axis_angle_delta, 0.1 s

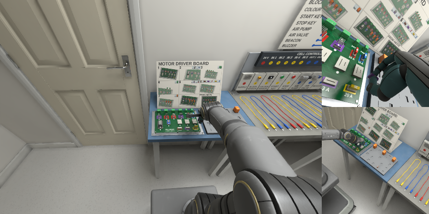R 441 -81 67, 7 -1 -100, 93 -36 7, 0, tips 15 31 90, 16 45 92, 6 38 53. Base. Camera 23 154 550, 74 -5 -67, -6 -100 0

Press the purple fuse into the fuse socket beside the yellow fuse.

position: -0.8 3.8 -0.7; rotation: -0.01 -0.04 1.00 12.3; gripper: 0.0; thumb: 0.1 0.5 -0.2; index: 0.1 -0.5 -0.3; middle: 0.0 0.0 0.1
base: 0.0 0.0 0.0
